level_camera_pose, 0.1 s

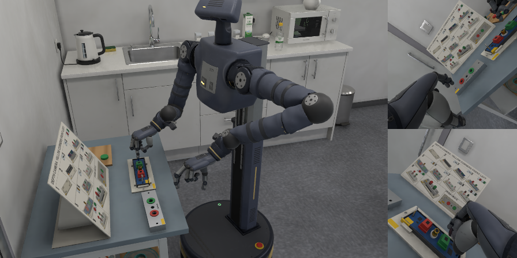R -255 811 1271, -25 94 -24, -85 -33 -41, 0, tips 21 44 81, 17 48 124, 6 43 74, -10 40 66, -22 38 60. L -28 776 1010, -21 94 -26, 96 25 15, 81, tips 15 2 124, 23 -93 126, 6 -94 125, -10 -40 66, -21 -39 60. Base. Camera 897, -1 48 88, 100 2 0
R436703568475594476415467459000t500500500i500500500m500500500r500500500l500500500 L493694503479594474596525515081t500500500i500500500m500500500r500500500l500500500 B500500500

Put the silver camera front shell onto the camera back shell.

R431701579475593474418466454000m500500501r500499501 L481696502484595473596522519072t500494501i500503500m500504500
